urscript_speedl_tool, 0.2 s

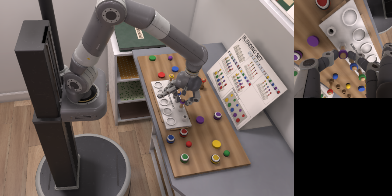R 240 994 925, -4 100 2, -92 -4 40, 20, tips 0 -23 175, 30 108 170, 0 21 177, -30 98 175. Base. Camera 1098, 5 73 68, 100 -7 0

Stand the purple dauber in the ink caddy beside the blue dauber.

speedl(in_tool([0.005, -0.002, 0.028, 0.00, 0.00, 0.00]), a=5)
rq_move(245)
set_thumb([0.000, 0.000, 0.000])
set_index([0.000, 0.000, 0.000])
set_middle([0.000, 0.000, 0.000])
set_ring([0.000, 0.000, 0.000])
set_base([0.000, 0.000, 0.00])
